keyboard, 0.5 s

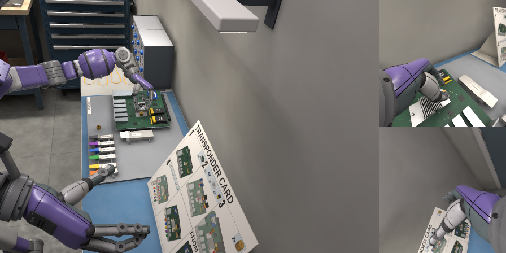R -60 401 309, 72 27 64, 57 30 -76, 96, tips 15 -12 123, 21 106 124, 4 106 125, -13 107 122. L -117 735 1050, -2 84 -54, -100 0 4, 12, tips 15 -28 125, 15 -65 126, 7 -44 74, -10 -40 66. Base. Camera 815, 7 61 79, 99 -11 0

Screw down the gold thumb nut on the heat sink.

L> a2 f6 k2 q20 l1 x1
